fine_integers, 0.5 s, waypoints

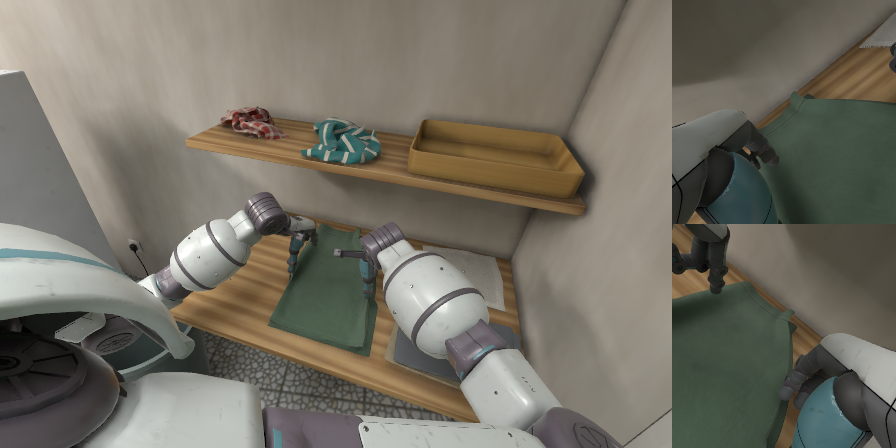R 709 -145 858, -1 1 -100, 92 38 -1, 65, tips 21 15 154, 30 101 155, 6 101 155. L 704 79 861, 6 2 -100, -100 -6 -6, 78, tips 21 9 153, 21 -125 154, 9 -54 93. Base. Camera 99 -389 1504, 71 42 -57, 52 -85 2
70923,-14454,85768,-17356,-26042,9,6547,2124,1510,15358,2999,10105,15501,576,10088,15461,70413,7943,86078,-22459,21191,-424,7793,2119,894,15304,2091,-12462,15424,891,-5415,9289,0,0,0

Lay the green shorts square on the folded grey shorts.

72747,-12457,84612,-19688,-24395,80,7174,2123,1282,15363,2999,10452,15500,575,10458,15459,68955,7930,85188,-24483,19610,-32,8401,2160,1333,15178,2089,-12905,15314,890,-5396,9278,-1,2,0
